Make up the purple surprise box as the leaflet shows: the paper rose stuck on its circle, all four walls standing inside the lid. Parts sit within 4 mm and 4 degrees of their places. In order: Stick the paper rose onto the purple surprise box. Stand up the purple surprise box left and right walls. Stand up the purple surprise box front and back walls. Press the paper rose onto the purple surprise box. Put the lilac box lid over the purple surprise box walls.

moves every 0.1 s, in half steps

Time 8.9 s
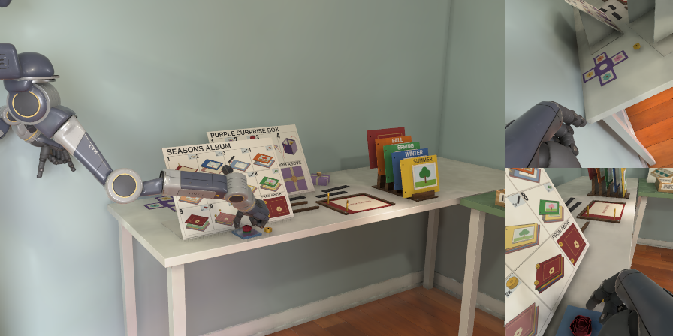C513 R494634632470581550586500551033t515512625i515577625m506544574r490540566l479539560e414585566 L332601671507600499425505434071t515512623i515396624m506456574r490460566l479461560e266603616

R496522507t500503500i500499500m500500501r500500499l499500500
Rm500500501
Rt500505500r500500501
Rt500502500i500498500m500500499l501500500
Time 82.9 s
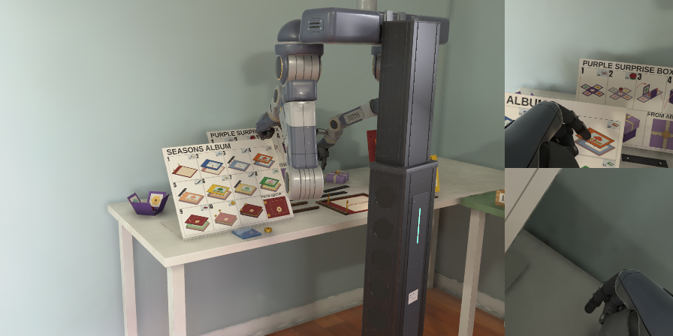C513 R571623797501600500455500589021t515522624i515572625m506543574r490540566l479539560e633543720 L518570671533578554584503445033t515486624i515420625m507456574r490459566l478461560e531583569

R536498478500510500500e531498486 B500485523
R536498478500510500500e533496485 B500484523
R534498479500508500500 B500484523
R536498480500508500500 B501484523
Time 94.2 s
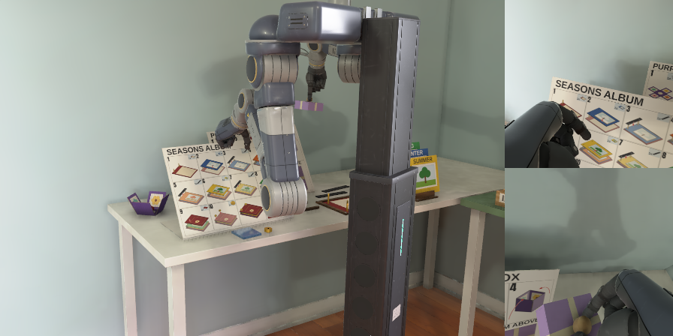C513 R552545754491599493516508598007t516530624i516561625m506545563r490543556l478542551e620511694 L483570630524578558591503459033t515486624i515420625m507456574r490459566l478461560e516583534

B505568489
B505570488
B505571488
B505572488
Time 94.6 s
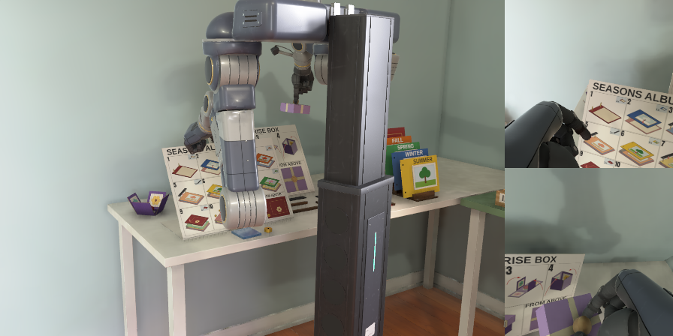C513 R539545735491599494519508598007t516530624i516561625m506545563r490543556l478542551e603511669 L466570613526578557590503456033t515486624i515420625m507456574r490459566l478461560e493583513

B505572488
B505572487
B505572487
B505571488
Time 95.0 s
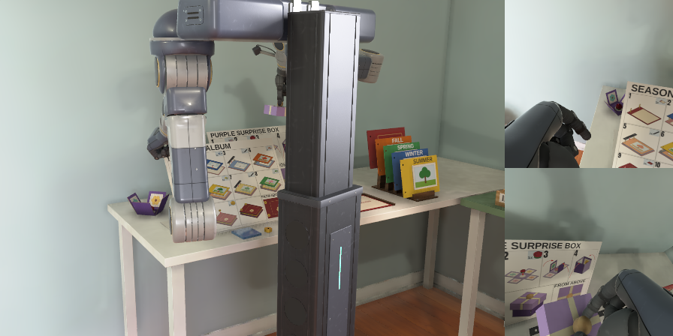C513 R521545709491599494524508597007t516530624i516561625m506545563r490543556l478542551e584511644 L443570591528578556588503452033t515486624i515420625m507456574r490459566l478461560e468583493

B505569489
B505567489
B505565489
B505562489
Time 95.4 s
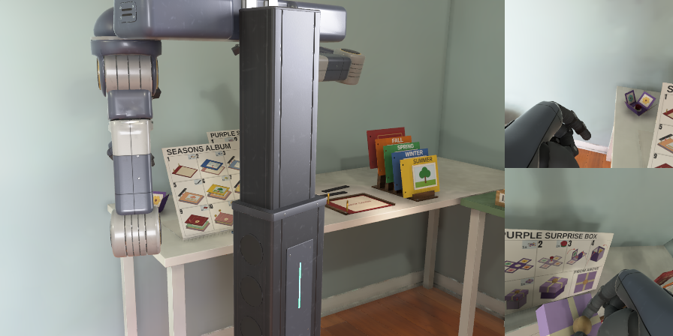C513 R504545689491599494527508596007t516530624i516561625m506545563r490543556l478542551e565511622 L422570573530578555586503449033t515486624i515420625m507456574r490459566l478461560e444583474

B505559490
B504555491
B503551491
B503547491
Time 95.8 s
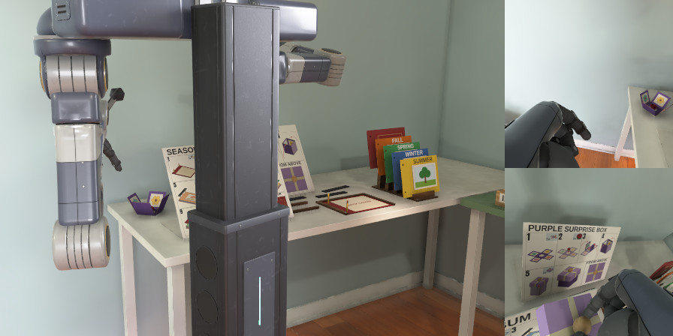C513 R491545673491599495530508595007t516530624i516561625m506545563r490543556l478542551e549511603 L406570560532578554584503447033t515486624i515420625m507456574r490459566l478461560e424583460

B503543492
B503538494
B502533495
B502528495
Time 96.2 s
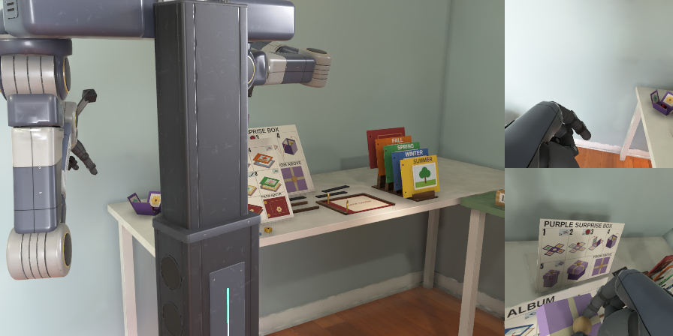C513 R482545663491599495531508595007t516530624i516561625m506545563r490543556l478542551e538511591 L395570551533578554584503445033t515486624i515420625m507456574r490459566l478461560e409583450

B501523496
B501517497
B501511498
B501506499
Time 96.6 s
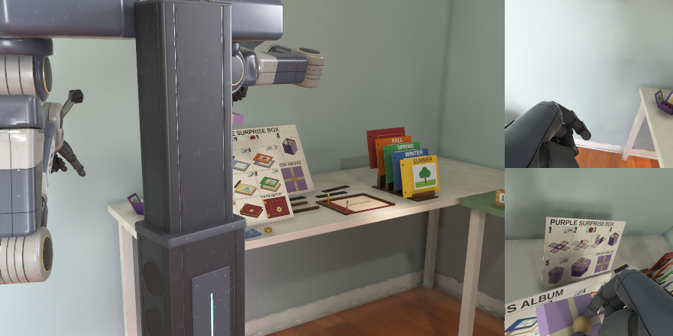C513 R478544658491599495532508594007t516530624i516561625m506545563r490543556l478542551e533511585 L389570547533578553583503444033t515486624i515420625m507456574r490459566l478461560e403583446

B502502499
B506503495
B513506490
B520509484
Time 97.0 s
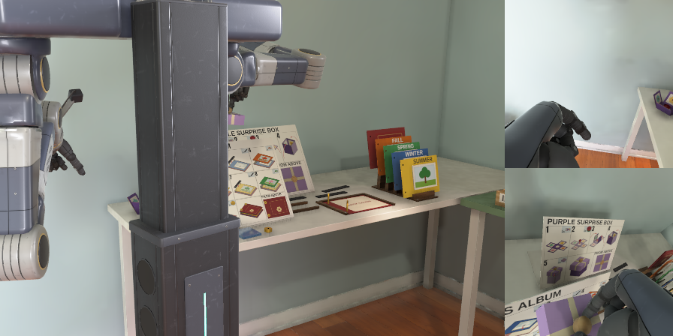C513 R479545659490599495534508594007t516530624i516561625m506545563r490543556l478542551e531511585 L388570550534578553582503442033t515486624i515420625m507456574r490459566l478461560e399583447

B526512480
B532515475
B538517471
B543519467
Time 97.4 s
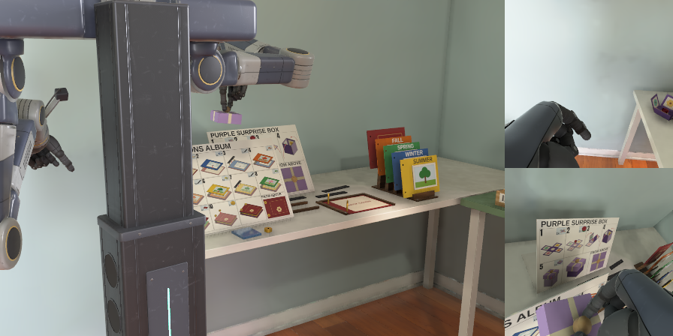C513 R477544663490599496542508591007t516530624i516561625m506545563r490543556l478542551e524511585 L377570562538578550577503436033t515486624i515420625m507456574r490459566l478461560e383583458

B547521463
B551523460
B555524457
B558525455
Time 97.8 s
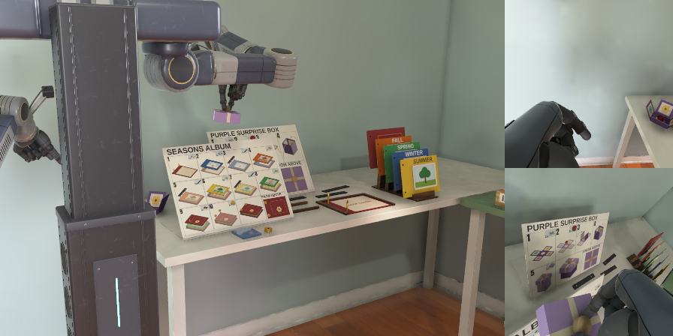C513 R477545670489599497553508584007t516530624i516561625m506545563r490543556l478542551e514511587 L365570582545578544568503427033t515486624i515420625m507456574r490459566l478461560e358583478

B560526454
B562527453
B563527452
Rt503518494i502483495 B563527451
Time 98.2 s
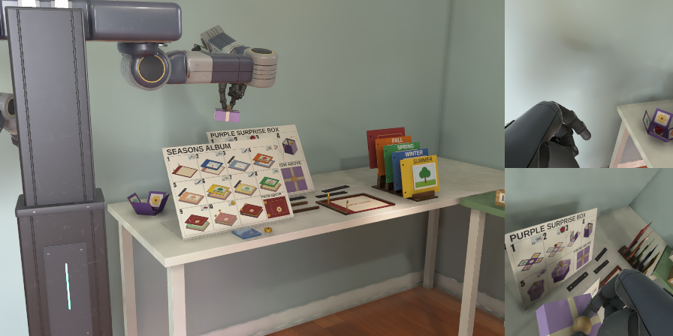C513 R477545679489599499565508576007t516530624i516561625m506545563r490543556l478542551e502511590 L354570608551578537557503418033t515486624i515420625m507456574r490459566l478461560e332583505

B562527452
B560526453
B558525455
B556524457
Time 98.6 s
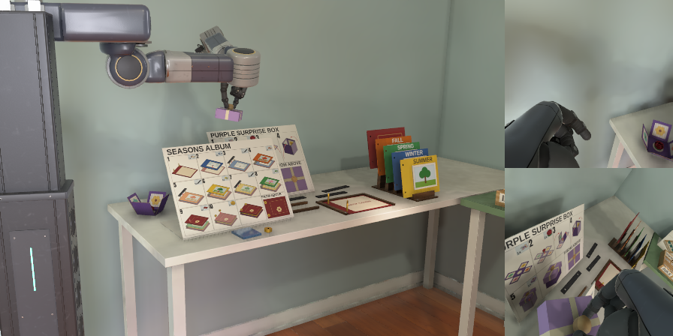C513 R479545686489599500575508566007t517531624i515562626m507545563r490543556l478542551e491511595 L347570634555578529544503410033t515486624i515420625m507456574r490459566l478461560e310583536

B552523460
Rt500517494i503482493 B548522463
B543520466
B538517470
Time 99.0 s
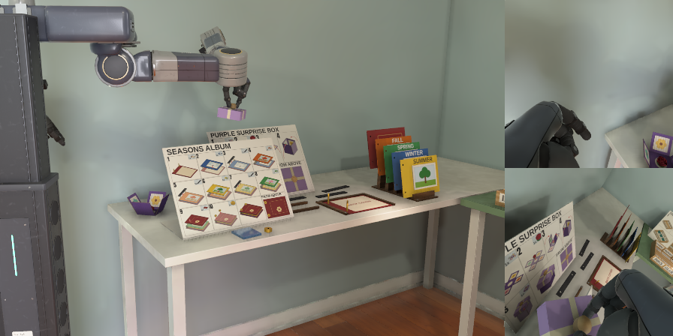C513 R481545692489599501582508557007t517531624i515562626m507545563r490543556l478542551e483511600 L344570655558578523534502406033t515486624i515420625m507456574r490459566l478461560e296583562

B533515475
B527512479
B521509483
B514507489
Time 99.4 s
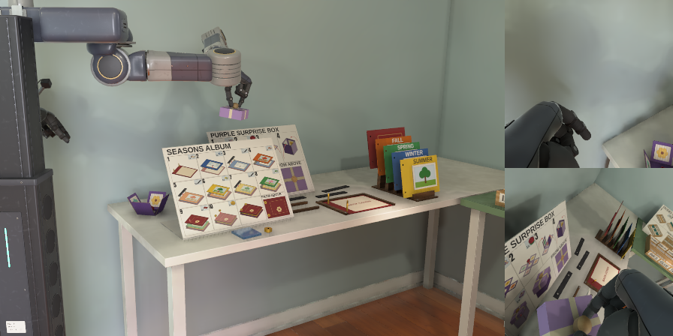C513 R483545695489599502585508552007t516531624i515562626m507545563r490543556l478542551e478511603 L344570666560578519528502404033t515486624i515420625m507456574r490459566l478461560e289583578

B508504494
hold
hold
hold
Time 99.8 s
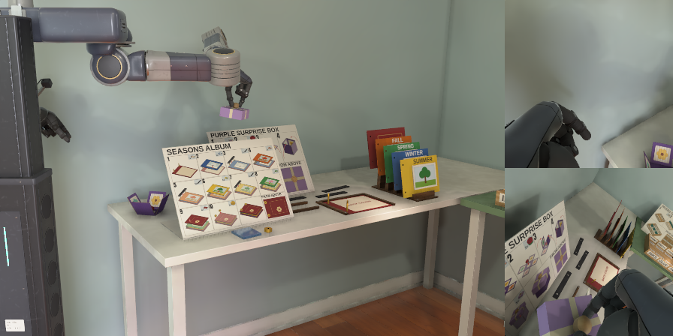C513 R483545695489599502585508551007t516531624i515562626m507545563r490543556l478542551e478511604 L344570667560578519527503404033t515486624i515420625m507456574r490459566l478461560e288583581

hold
hold
hold
hold
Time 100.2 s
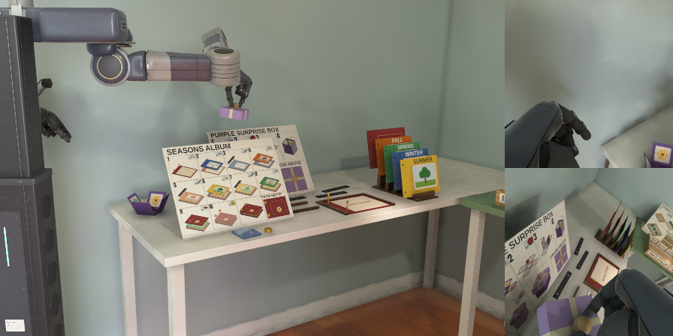C513 R483545695489599502585508551007t516531624i515562626m507545563r490543556l478542551e478511604 L344570667560578519528503404033t515486624i515420625m507456574r490459566l478461560e288583581

hold
Rt499517494
hold
R485506504499500502500 L502510500
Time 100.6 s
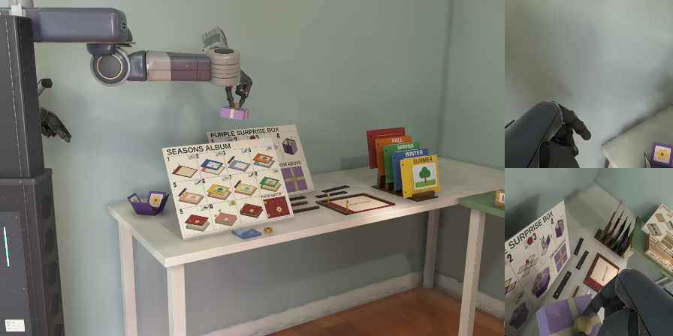C513 R483545695489599502586508551007t514531624i515562625m507545563r490543556l478542551e478511604 L344570667560578519528503404033t515486624i515420625m507456574r490459566l478461560e288583581

R458520515493500506500 L513532501501496498500
R435536521490500511500 L526550504501492496500
R425550521489498513500e493516545 L537558507501490496500
R422562518487498514500e490520548 L545562507501490496500
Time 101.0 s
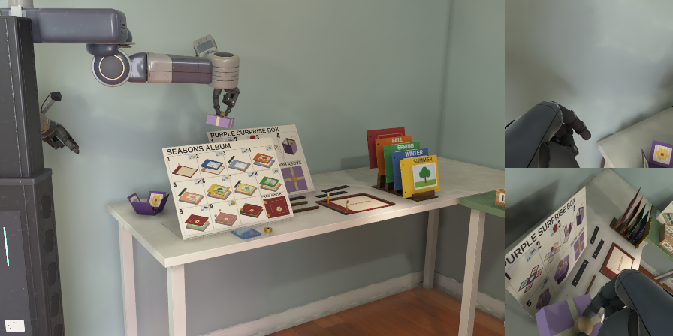C513 R469554700481598494584519551007t514531624i515562625m507545563r490543556l478542551e477513612 L351582669560576523533502406033t515486624i515420625m507456574r490459566l478461560e285582578

R425566515487500516500t503517495e489526544 L547562507501490496500
R429570512487500516500 L549562506501490496500
R430572508487498514500 L550562508503490495500
R430572508487498514500 L550558508502490493500
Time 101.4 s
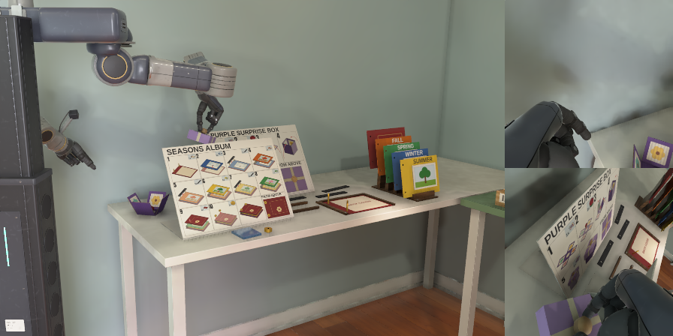C513 R453570702470594484580534549007t515530624i515561625m507545563r490543556l478542551e474520622 L363596671561574529540502409033t515486624i515420625m507456574r490459566l478461560e285582581

R434576507487500516500 L547560507500490494500
R436576506487500516500e478540535 L548562508501490496500
R437578506487498514500e477538531 L548562508501490496500
R439580505489498513500e473540532 L545562507501490496500
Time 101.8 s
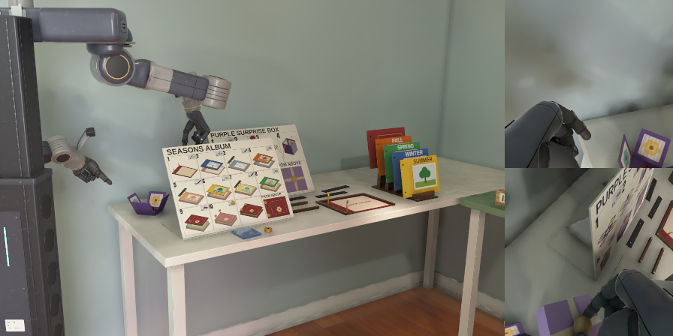C513 R439588704460588475575548545007t515530624i515561625m507545563r490543556l478542551e469530630 L374610674561572534547501412033t515486624i515420625m507456574r490459566l478461560e289584588

R441584505489500515500e470544528 L543564506501490496500
R447584501489500515500e470544526 L540562504501490496500
R455582501489498513500e469542523 L532558504501492496500
R465572501492498508500e470536520 L524550504
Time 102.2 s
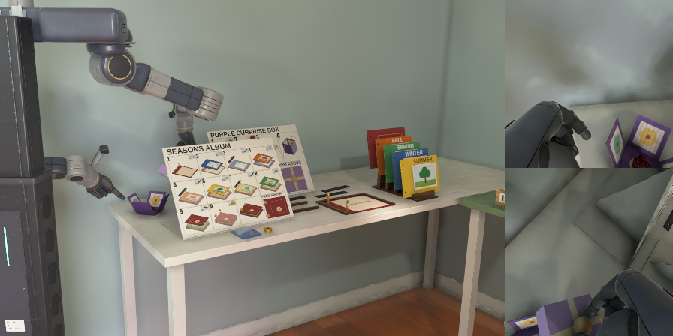C513 R429605704452581468570558541007t515530624i515561625m507545563r490543556l478542551e462539635 L381622675561570538553501415033t515486624i515420625m507456574r490459566l478461560e294586597

R477558500497500503500e478526510 L513538501500498498500
R487538497e488516503 L504526499
R495514497
hold
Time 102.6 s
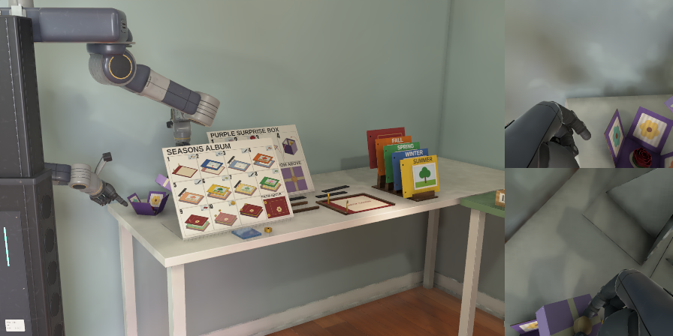C513 R425614704450580466569560540007t515530624i515561625m507545563r490543556l478542551e459543637 L383628676561569539553500415033t515486624i515420625m507456574r490459566l478461560e296585600

hold
L498500499
hold
R498500499 L500500500
R498506499498506499500 L509508504
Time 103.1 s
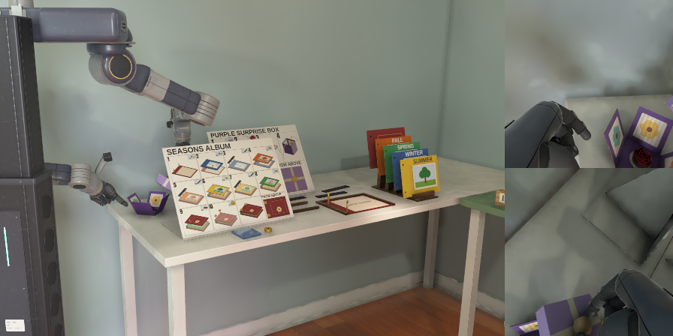C513 R425614704450580466569560540007t515530624i515561625m507545563r490543556l478542551e459543637 L384628676561569539553500415033t515486624i515420625m507456574r490459566l478461560e296585600

R495514497494512500500 L519516510
R493514496496510499500 L520516513
R490510494 L515512511498500500500
R487504491 L512506505
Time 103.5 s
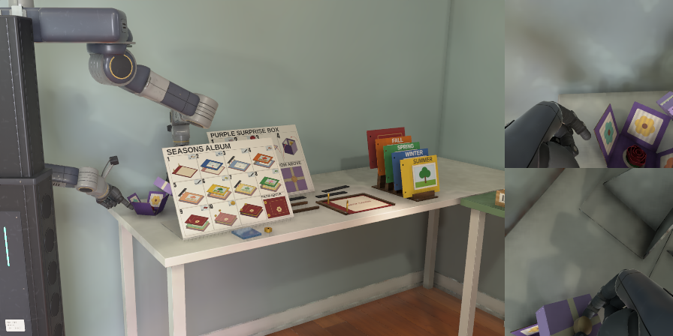C513 R424617704449579467572560534007t515530624i515561625m507545563r490543556l478542551e457545638 L388632679561570538554500416033t515486624i515420625m507456574r490459566l478461560e300585605

R487500489 L509500502
R487498489 L506500500
R485498491 L507498502
R484494487505498495500 L507496504
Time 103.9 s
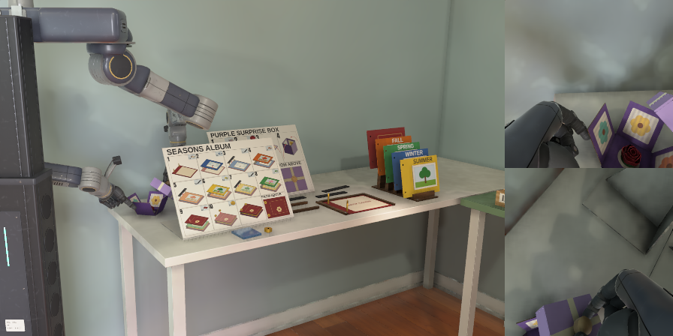C513 R421617702450580468572560535007t515530624i515561625m507545563r490543556l478542551e457546637 L390632680561570538553500415033t515486624i515420625m507456574r490459566l478461560e302585607

R481488484512496489500 L505496505
R479484481515496486500 L507494502
R478486479516496483500 L507492502
R477490483512496482500 L507494502
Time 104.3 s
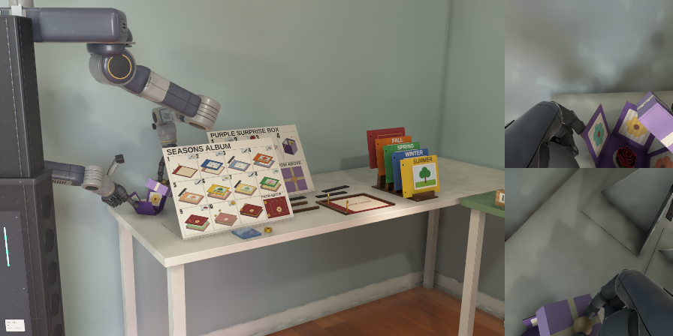C513 R417615698460588476577547543007t515530624i515561625m507545563r490543556l478542551e460546633 L392631681561570538553500415034t515486624i515420625m507456574r490459566l478461560e304584608

R476492488508498483500e497492513 L509496502
R475494490508500483500e494492518 L509498502
R475494490508502483500 L511498501
R477492489505502488500 L515496500
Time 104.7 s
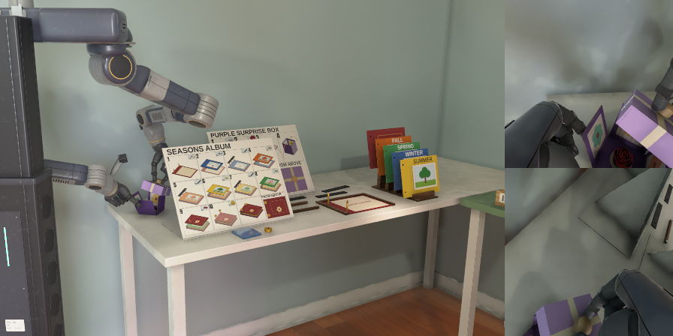C513 R413614697471594481582534545007t515530624i515561625m507545563r490543556l478542551e458545636 L395630681561570538553500415034t515486624i515420625m507456574r490459566l478461560e306584610

R479494491 L518494499
R484494496497500505500 L520496499
R489496499497502511500 L519500501
R489498497496500501500 L515500502
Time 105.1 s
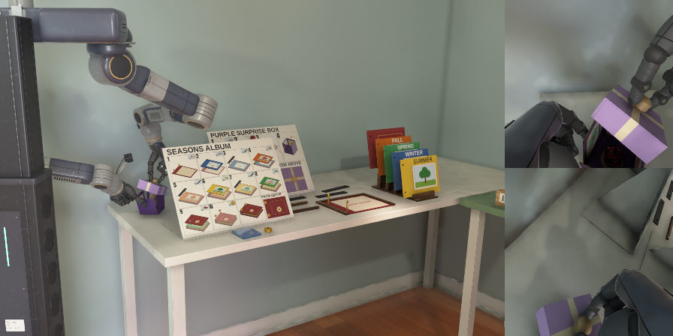C513 R410613696468593480582537544007t515530624i515561625m507545563r490543556l478542551e457545637 L399630682561570538553500416034t515487624i515420625m507456574r490459566l478461560e310583613

R484500496495496487500t503518494 L509500502
R481502497492492477500 L501502504
R479504497491492471500 L497502505
R481504499491492473500e460486552 L487502507
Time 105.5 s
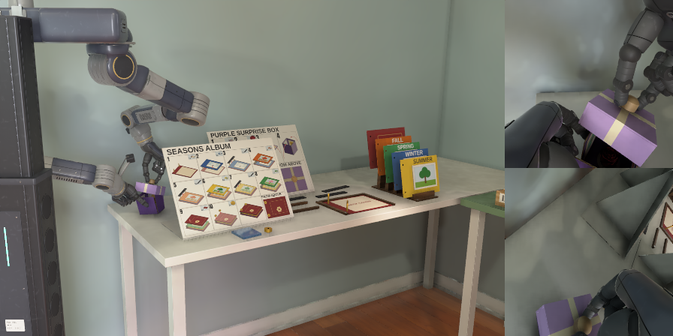C513 R407614695486595473585525547007t515530624i515561625m507545563r490543556l478542551e451544646 L400631683561570538553500415034t515487624i515420625m507456574r490459566l478461560e311583614

R487504497491492480500 L479500507
R492502494493496487500 L484500508
R496500493 L490500511
R498498492498498499500 L497502511
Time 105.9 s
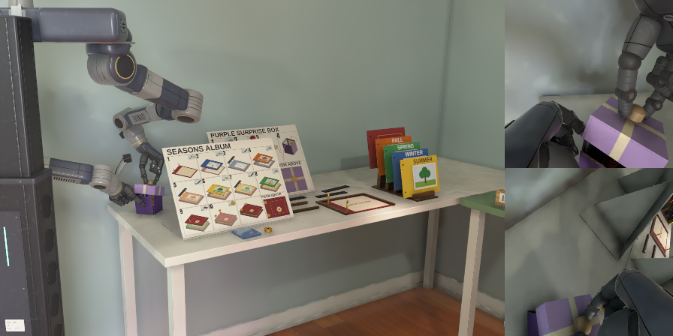C513 R406615695495595469585521548007t516530624i515561625m507545563r490543556l478542551e446543651 L397631686561570538553500415034t515487624i515420625m507456574r490459566l478461560e309583614

R498498492 L501502510
R495500489510500498500 L500500508
R494502483521500495500 L499500504
R495502479528500495500
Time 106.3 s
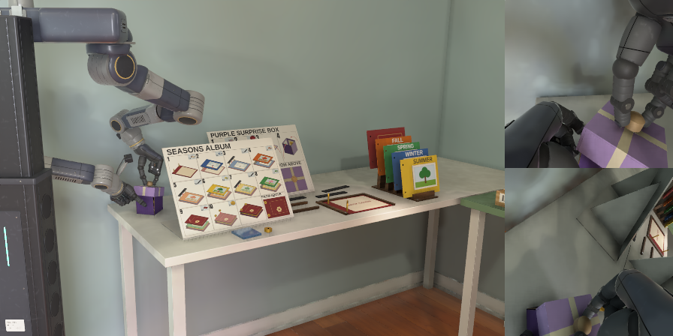C513 R405615692497598478585514550007t516530624i515561625m507545563r490543556l478542551e448544650 L397632687561570538553499415034t515487624i515420625m507456574r490459566l478461560e310583615

R495502479530500494500 L499500494
R496504483531500494500e507506488 L495498487
R497506486530500494500 L489496480
R496502493517500496500 L490496484
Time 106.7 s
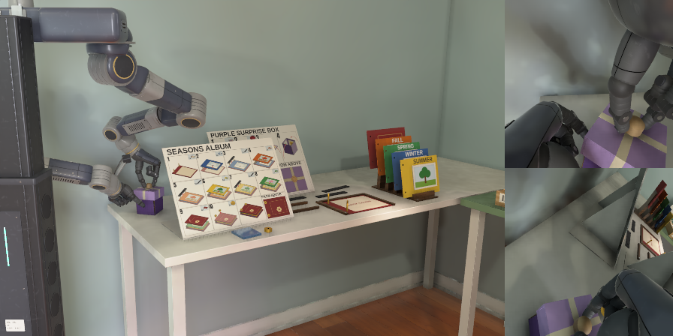C513 R405616690501600500586499552007t516530624i515561625m507545563r490543556l478542551e450546646 L396632685561570538553500415034t515487624i515420625m507456574r490459566l478461560e309583613

R497500497
R500498498502500500500
hold
hold
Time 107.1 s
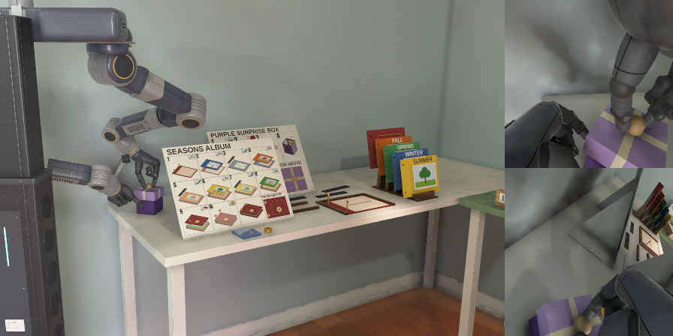C513 R405616690502600501586498552007t516530624i515561625m507545563r490543556l478542551e450546646 L396632684561570538553500415034t515487624i515420625m507456574r490459566l478461560e308583613

R498500500 L492498494
R499500504 L482496488
R498502507 L473494484
R497504505 L468490479
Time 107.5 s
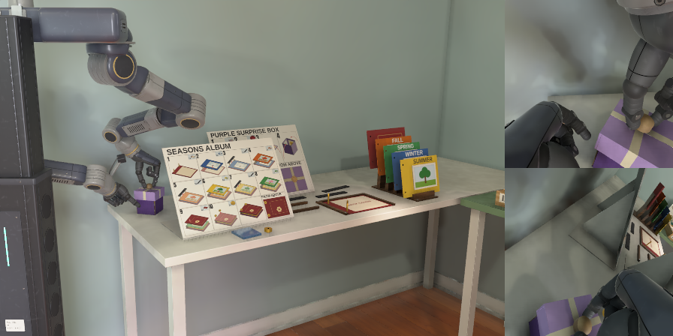C513 R405617691502600501586498552007t516530624i515561625m507545563r490543556l478542551e449546646 L392631682561570538553499415034t515487624i515420625m507456574r490459566l478461560e305584610

R498506500 L465484476
R500506498 L465480478
R500506498 L478488485
R498508499 L490496494
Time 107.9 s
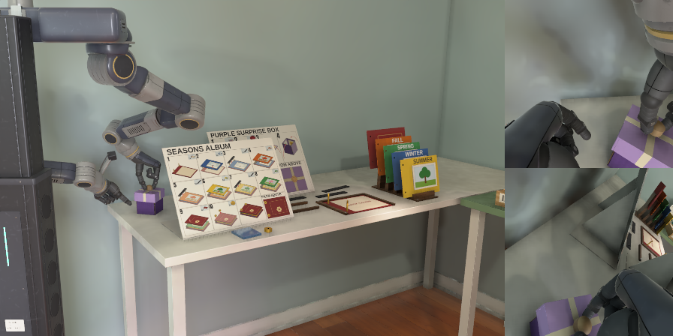C513 R405619692502600501586498552007t516530624i515561625m507545563r490543556l478542551e449547646 L386628678561570538553500415034t515487624i515420625m507456574r490459566l478461560e299585603

R498508499t501518495
R500506498
R500504498
R500502498
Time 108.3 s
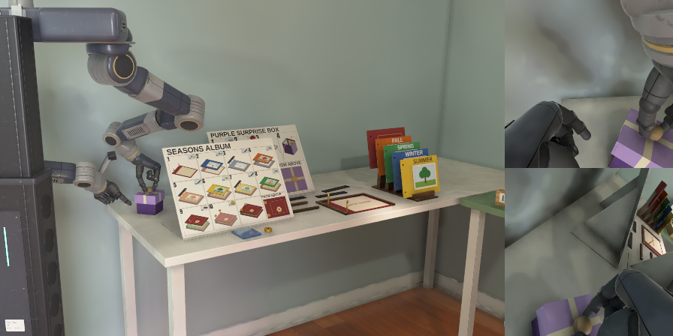C513 R405620692502600501586498552007t516530624i515561625m507545563r490543556l478542551e449548646 L386628678561570538553500415034t515487624i515420625m507456574r490459566l478461560e299585603

R498502499
R500502498
R500502498
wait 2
R498500499
R498498499t500513496i502487496
Rt500505499i501495499
Rt500499500i500501500
Rt500498500i500502500
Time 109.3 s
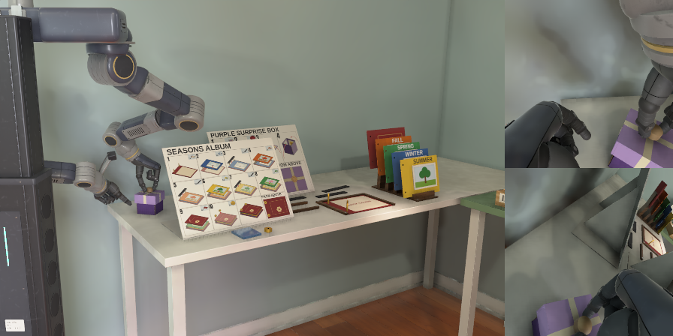C513 R405620692502600501586498552009t515530624i515563626m507545563r490543556l478542551e449548645 L386628678561570538553500415034t515487624i515420625m507456574r490459566l478461560e299585603

Rt500497500i499503500
Rt500496500i500503500
Rt500493500i500508500m500499505r500498504l500499501
Rt500495500m500499504r500499503l501498505
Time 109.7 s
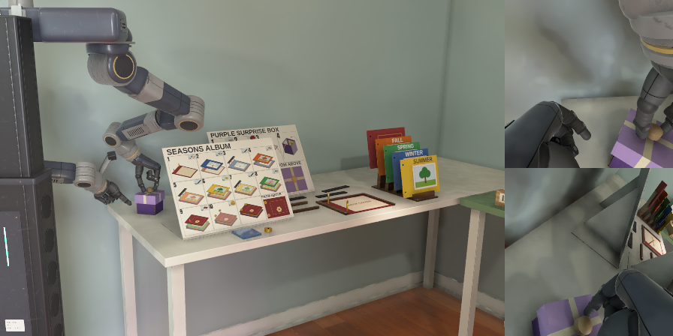C513 R405620692502600501586498552016t515525624i515568626m507544564r490543557l478541551e449548646 L386628678561570538553500415034t515487624i515420625m507456574r490459566l478461560e299585603

Ri500504500m500499508r500498507l500499504
Rm500500506r500499504l500499503
R500494498t500497500i500502500m500500506r500500504l500500502 L497498497
R500476498t500491500i500508500m500500502r500500502e504486507 L490490492
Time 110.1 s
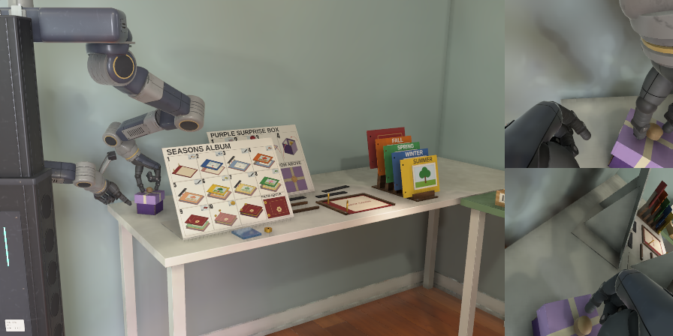C513 R405620692502600501586498552021t515521624i515572626m507543572r490541563l478540556e449548645 L386628678561570538553499415034t515487624i515420625m507456574r490459566l478461560e299585603

R500456498m500500502r500500502l500500502 L482482486
R497440497r500500502 L475476482
R498432499r500500502l500500502 L472476480
R498434499r500499501l501500501e507472511 L475476482
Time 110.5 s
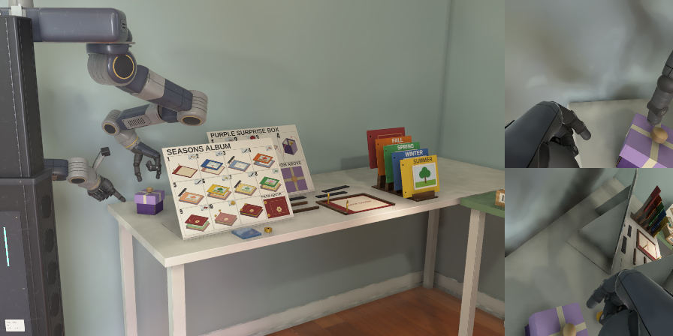C513 R405608692502600501586498552033t515513624i515580626m507543574r490541565l478540558e451543647 L381623675561570538553499415034t515487624i515420625m507456574r490459566l478461560e295585597

R500442498l501500501 L478478485
R498452499 L482482486
R498462499 L484486487
R500478498
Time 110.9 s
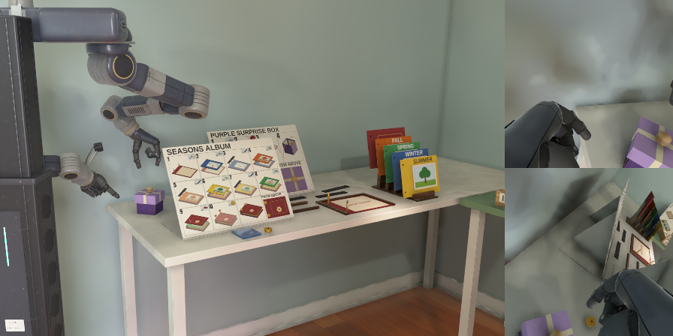C513 R405597692502600501586498552033t515513624i515580626m507543574r490540566l479540559e452539648 L377619672561570538553499415034t515487624i515420625m507456574r490459566l478461560e291585593

hold
L500498498
hold
hold
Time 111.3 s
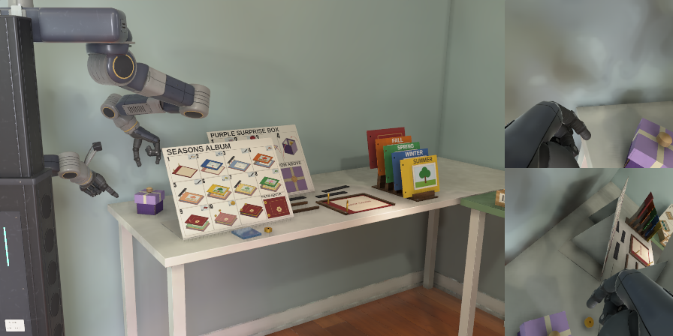C513 R405597692502600501586498552033t515513624i515580626m507543574r490540566l479540559e452538648 L377619672561570538553499415034t515487624i515420625m507456574r490459566l478461560e291585593

hold
hold
hold
hold
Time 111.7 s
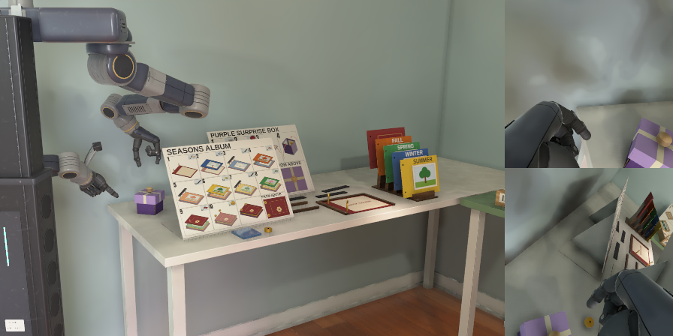C513 R405597692502600501586498552033t515513624i515580626m507543574r490540566l479540559e452538648 L377619672561570538553499415034t515487624i515420625m507456574r490459566l478461560e291585593

done
